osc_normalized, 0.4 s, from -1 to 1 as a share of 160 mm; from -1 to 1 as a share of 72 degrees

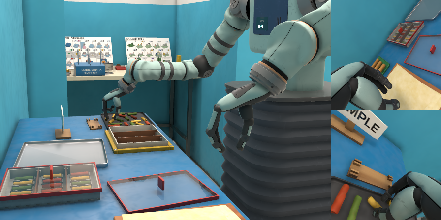R 492 -370 827, 0 1 -100, 89 -46 0, 8, tips 13 25 105, 13 54 106, 6 37 63. L 387 430 963, 0 0 -100, -98 17 0, 22, tips 13 -22 105, 17 -56 105, 3 -57 105. Base. Camera 673 1021 1166, -26 -94 -22, -96 26 2

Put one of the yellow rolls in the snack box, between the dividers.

[0.001, -0.002, -0.067, -0.004, 0.000, 0.003, 0.79, 0.000, 0.000, 0.000, 0.000, 0.000, 0.000, 0.000, 0.000, 0.000, 0.000, 0.000, 0.000, 0.000, 0.000, 0.000, 0.45, 0.000, 0.000, 0.000, 0.000, 0.000, 0.000, 0.000, 0.000, 0.000, 0.000, 0.000, 0.000]
